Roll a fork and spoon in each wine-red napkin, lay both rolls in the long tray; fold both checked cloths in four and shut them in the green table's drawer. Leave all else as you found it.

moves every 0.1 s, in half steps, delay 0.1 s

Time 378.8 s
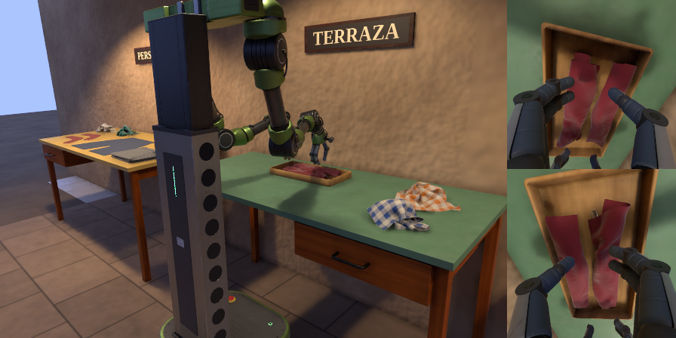C515 R586613702505600505429508430048t500467645i512533646m488532647e533573610 L550613733504600506561493579048t500533645i512468646m488468646e465576671

R523472439 L479472482493502504500
R525470440494504506500 L480472483494502506500
R523474442 L480474483494502506500
R521474445496502504500 L481474485496502504500
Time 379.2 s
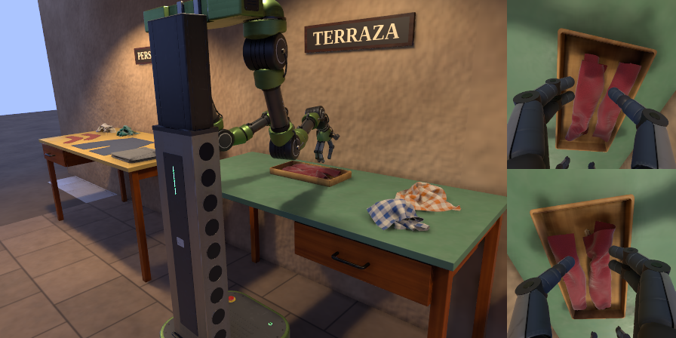C515 R590609692503600503428504431048t500467645i512533646m488532647e534575606 L547609730502600503562497578048t500533645i512468646m488468646e465577670

R516480455496502504500 L486480486
R511484469 L490484490
R507490482 L494490494499502501500
hold
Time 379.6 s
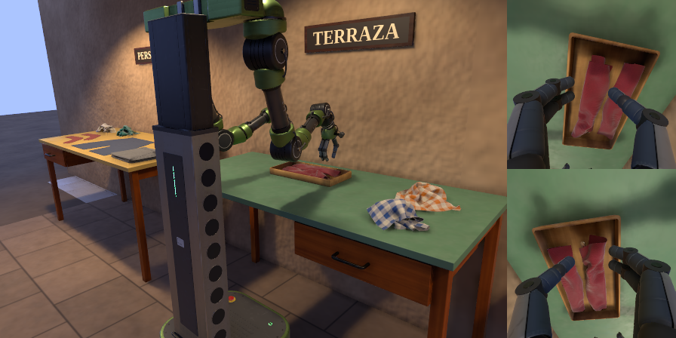C515 R593605685500600501427501432048t500467645i512533646m488532647e535575603 L545605728500600501563499578048t500533645i512468646m488468646e464577670

hold
hold
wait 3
R497498497
hold
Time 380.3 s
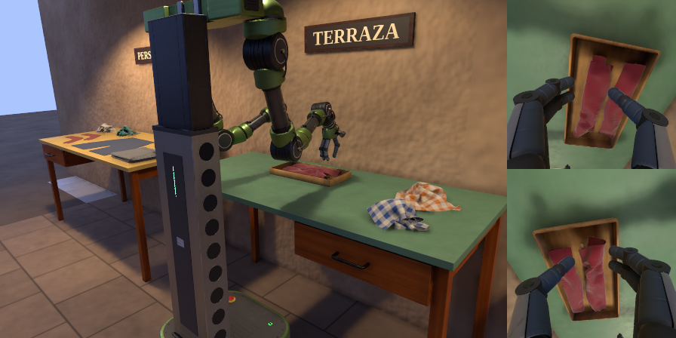C515 R594605684500600500426500432048t500467645i512533646m488532647e535575603 L545605728500600500564500577048t500533645i512468646m488468646e464577670

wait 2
R491494492t500504500i500496500m500496500 L491494492t500496500i500504500m500504500
R483488483t500505500m500495500 L483488483i500505500m500505500
R468478466500502500500t500505500i500496500m500495500 L470478468t500496500
R456468451t500501500i500500501m500499500 L458468457i500502500m500501500
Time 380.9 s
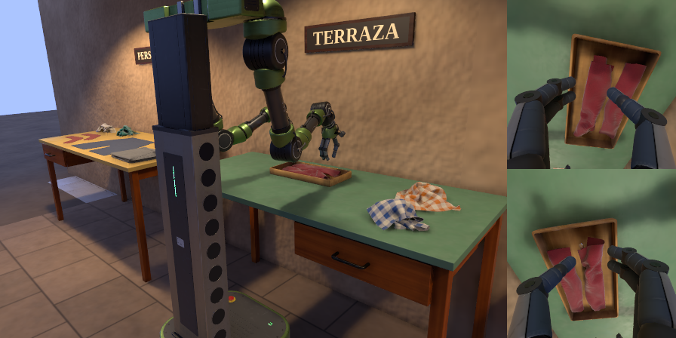C515 R593604683500600500426500432043t500470645i512530646m488530647e534576602 L544604727500600500564500577043t500531645i512470646m488471646e464577670

R444460437t500505499i500496500m500496499 L448460444500502500500t500492498i500506499m500505499
R438456429500502500500t500501500i500497500m500499500 L441456437t500498500i500502500m500502500
R435454426t500504499m500497499 L438454434t500493499i500506499m500506499
R434454424500504500500t500499500m500501500 L437454433499502501500t500503502i500499501m500499501
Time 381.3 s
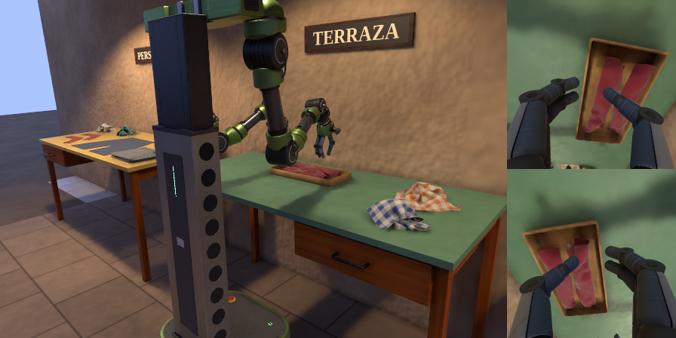C515 R585599674500600501426501433036t500474645i512527647m488526646e529578595 L537599720500600501564499577033t500525644i512475646m488475646e458579665

R433454426 L438454434t500503501
R434454427t500498501m500501501 L438454434499504501500
R437456430499502501500 L440456438
R443458436 L444458443i500499500
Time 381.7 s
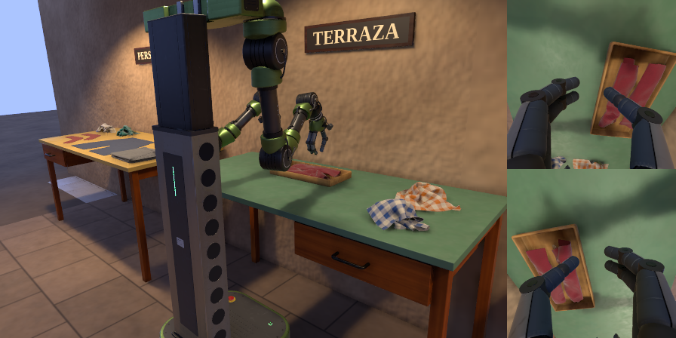C515 R574591662500600501425501434036t500473645i512526646m488527646e523581586 L527591709500600500565500576035t500527646i512475647m488474647e450581660

R453466448 L456466454
R466476461 L467476465
R480486478 L481486479
R491494489
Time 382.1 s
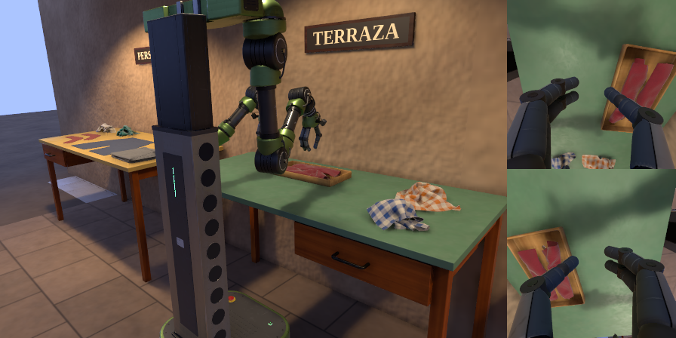C515 R566585653500600501424501435037t500472646i512526646m488527647e520581581 L519585701500600500566500575037t500528645i512474647m488474647e445581657

hold
hold
hold
B500496500
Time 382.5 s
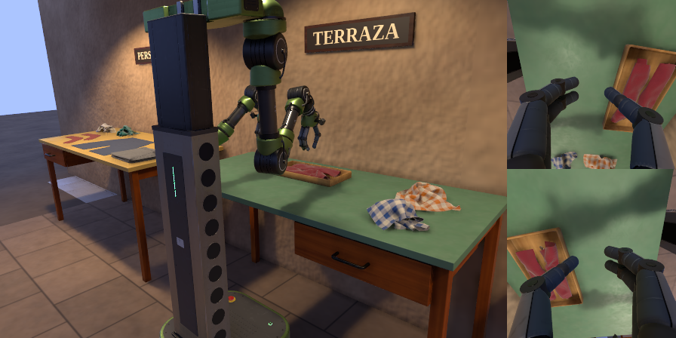C515 R565585652500600500424500435037t500472646i512526646m488527647e519581580 L518585700500600500566500575037t500528645i512474647m488474647e445581657

B499490500
B497482500
B496474500
B496466500
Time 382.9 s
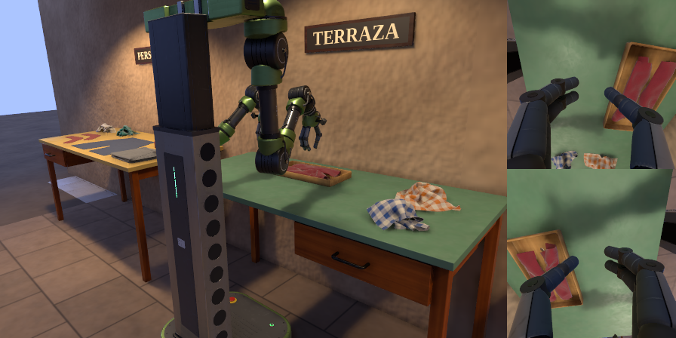C515 R567585650500600500424500435037t500472646i512526646m488527647e521581577 L520585698500600500566500575037t500528645i512474647m488474647e447581654

B495460500
B494454500
B493448500
B493442500
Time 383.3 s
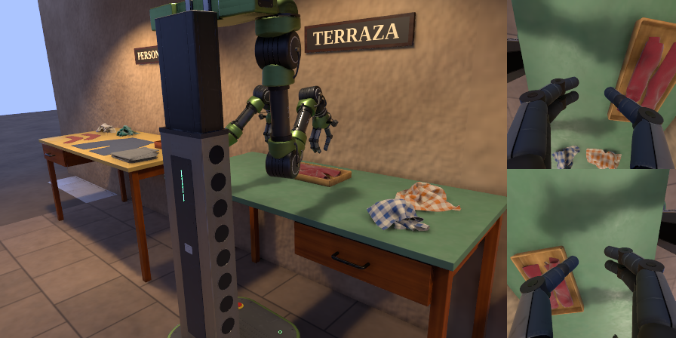C515 R577585636500600500424500435037t500472646i512526646m488527647e531581564 L530585684500600500566500575037t500528645i512474647m488474647e457581641

B493438500
B492434500
B491431500
B491428500
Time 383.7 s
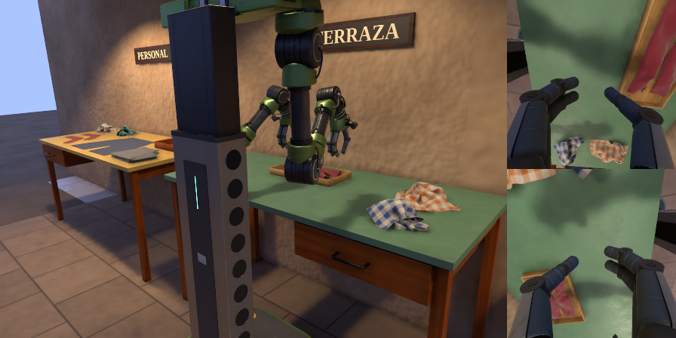C515 R592585616500600500424500435037t500472646i512526646m488527647e546581544 L545585664500600500566500575037t500528645i512474647m488474647e472581621

B491426500
B491426500
B490426500
B491427499
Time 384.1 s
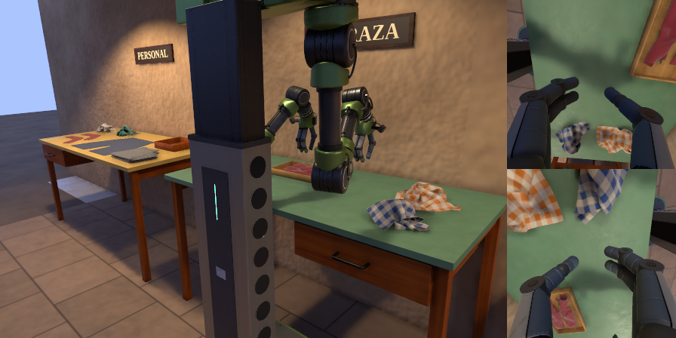C515 R611585592500600500424500435037t500472646i512526646m488527647e565581520 L563585640500600500566500575037t500528645i512474647m488474647e490581597

B491428499
B491431500
B491434500
B492438500
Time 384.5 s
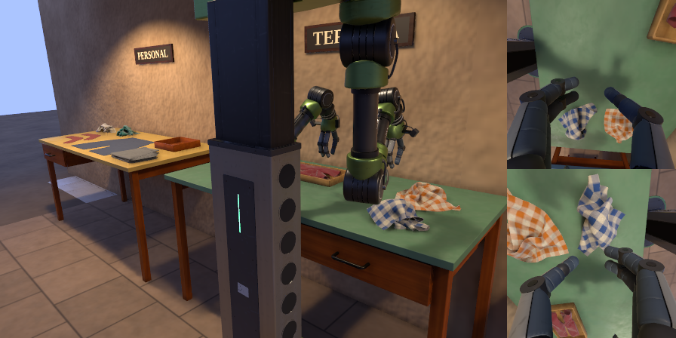C515 R629585568500600500424500435037t500472646i512526646m488527647e583581496 L582585616500600500566500575037t500528645i512474647m488474647e508581573

B493442500
B494448500
B494454500
B495460500
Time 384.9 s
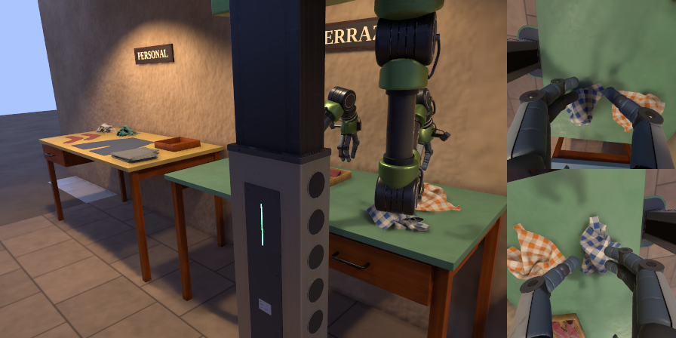C515 R644585548500600501424500435037t500472646i512526646m488527647e598581476 L597584596500600500566500575037t500528645i512474647m488474647e523581553

B496466500
B497474500
B498482500
B499490500
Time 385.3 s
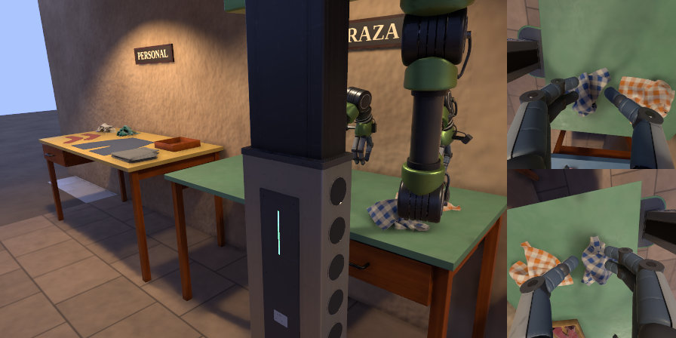C515 R653585536500600501424500435037t500472646i512526646m488527647e606581465 L605584584500600500566500575037t500528645i512474647m488474647e532581542

hold
hold
hold
hold
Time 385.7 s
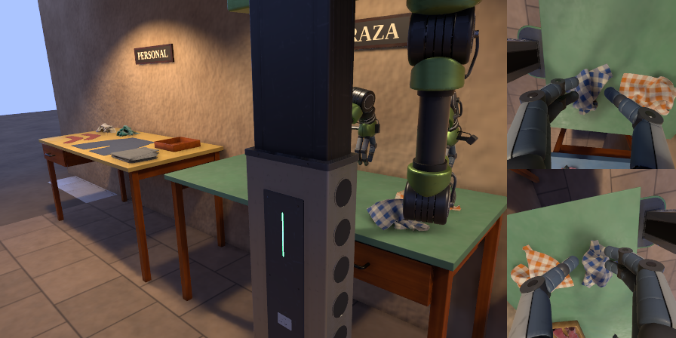C515 R654585535500600500424500435037t500472646i512526646m488527647e608581463 L607585583500600500566500575037t500528645i512474647m488474647e534581540

hold
hold
hold
hold
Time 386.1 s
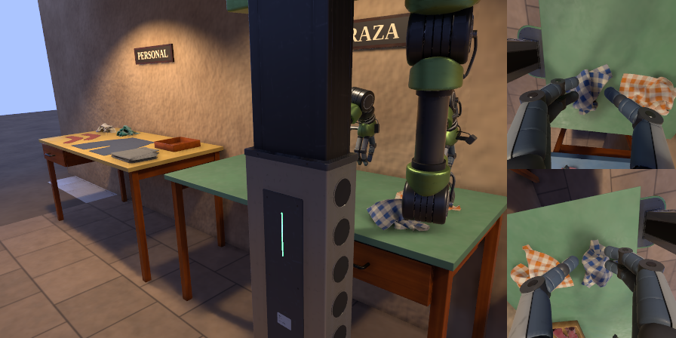C515 R654585535500600500424500435037t500472646i512526646m488527647e608581463 L607585583500600500566500575037t500528645i512474647m488474647e534581540

L497500500
hold
hold
hold
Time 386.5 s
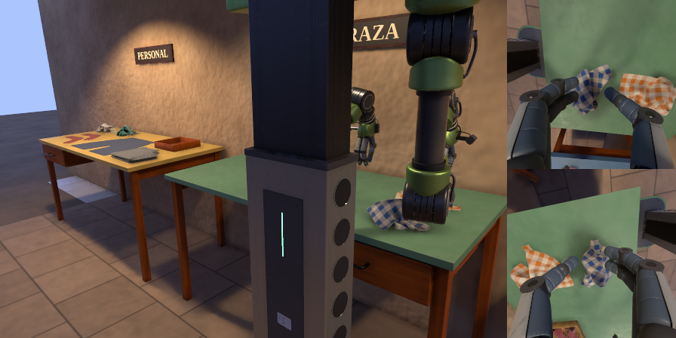C515 R654585535500600500424500435037t500472646i512526646m488527647e608581463 L607585583500600500566500575037t500528645i512474647m488474647e534581540

B500503500
B498513500
B495529499
B493543499
B493551499
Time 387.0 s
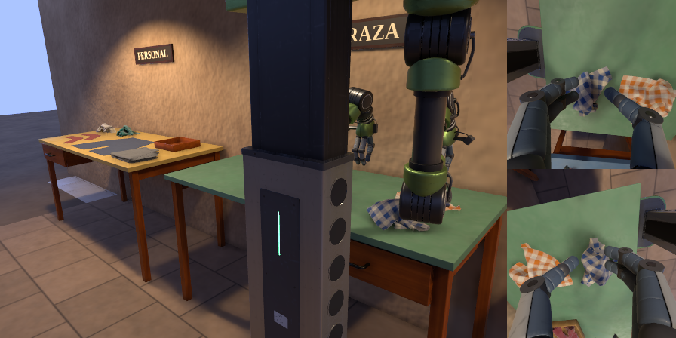C515 R651585537499600501424500435037t500472646i512526646m488527647e604581466 L604585585499600500566500575037t500528645i512474647m488474647e529581543

B493551499
B493543499
B495528499
hold
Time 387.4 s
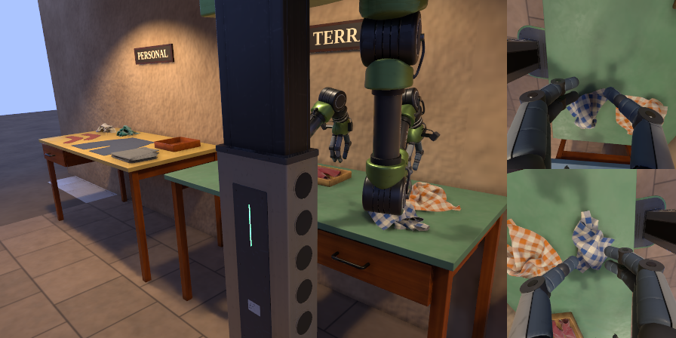C515 R632584551500600500424500435037t500472646i512526646m488527647e588581478 L585585599500600499566500575037t500528645i512474647m488474647e513581555

hold
hold
hold
hold
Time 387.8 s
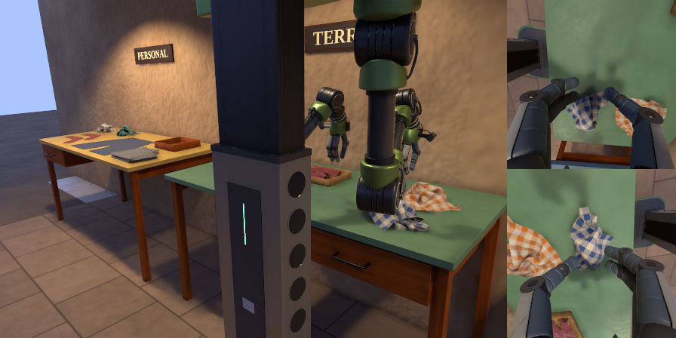C515 R633585550499600501424500435037t500472646i512526646m488527647e585581479 L586585599499600500566500575037t500528645i512474647m488474647e512581557

hold
hold
hold
hold
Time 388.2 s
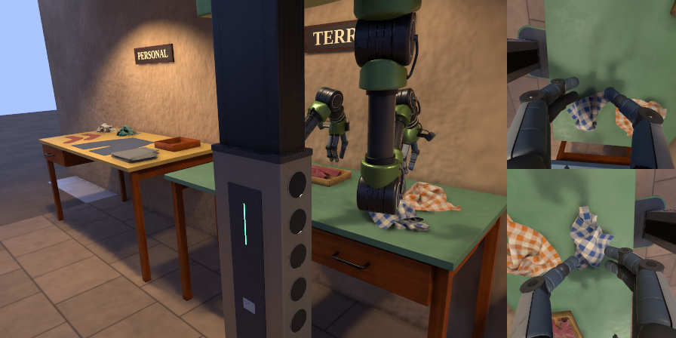C515 R631585551500600500424500435037t500472646i512526646m488527647e585581480 L584585600500600500566500575037t500528645i512474647m488474647e511581557

hold
hold
hold
hold
